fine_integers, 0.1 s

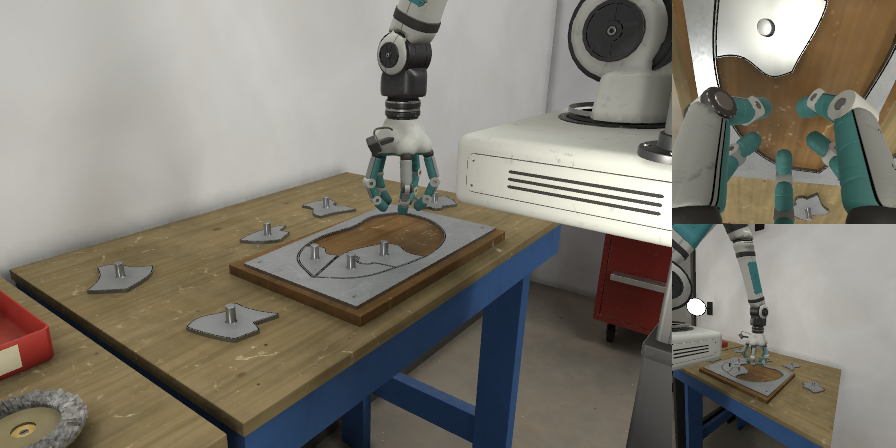R 413 -20 92, 0 1 -100, 72 -70 -1, 48, tips 0 -32 146, 30 -10 147, 19 25 146, -19 26 146, -31 -10 146. Base. Camera -162 757 380, 65 -69 -32, -73 -68 -1
41255,-1990,9159,-28868,-12219,-51,4828,0,-3225,14619,3036,-986,14662,1877,2548,14637,-1907,2636,14629,-3064,-974,14634,0,0,0

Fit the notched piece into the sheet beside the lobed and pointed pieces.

43536,-7996,9075,-29735,-10060,80,4974,0,-3286,14622,3053,-992,14656,1890,2572,14630,-1974,2696,14632,-3081,-984,14616,-3,-19,0
